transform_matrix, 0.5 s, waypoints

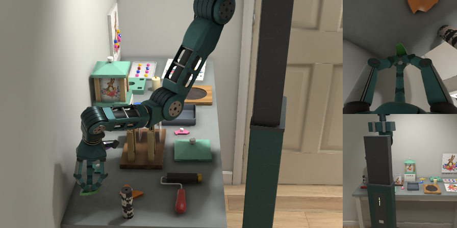R 399 363 68, 3 26 -97, -44 87 22, 9, tips 0 -12 152, 11 7 152, -11 7 152. Base. Camera -138 1463 974, 21 -85 -48, -97 -23 -1
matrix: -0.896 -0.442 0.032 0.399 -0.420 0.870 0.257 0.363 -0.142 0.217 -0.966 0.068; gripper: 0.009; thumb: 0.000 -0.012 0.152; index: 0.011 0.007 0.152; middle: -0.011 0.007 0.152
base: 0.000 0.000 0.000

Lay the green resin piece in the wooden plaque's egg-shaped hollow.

matrix: -0.956 -0.163 0.245 0.418 0.031 0.772 0.634 0.282 -0.293 0.614 -0.733 0.139; gripper: 0.000; thumb: 0.000 0.000 0.146; index: -0.004 -0.002 0.142; middle: 0.004 -0.002 0.143
